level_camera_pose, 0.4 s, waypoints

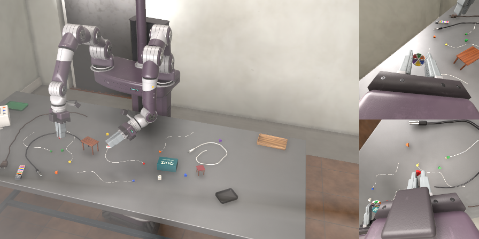R -530 1027 1471, -3 98 -17, -76 9 65, 11. L -295 1037 1424, -77 41 -49, -38 33 86, 33. Base. Camera 1181, 1 53 84, 100 -2 0
R367757618497598483424509565011 L426759606423541451462533586033 B500500500

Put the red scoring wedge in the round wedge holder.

R384754611503597475403509524008 L426759606423541451462533586023
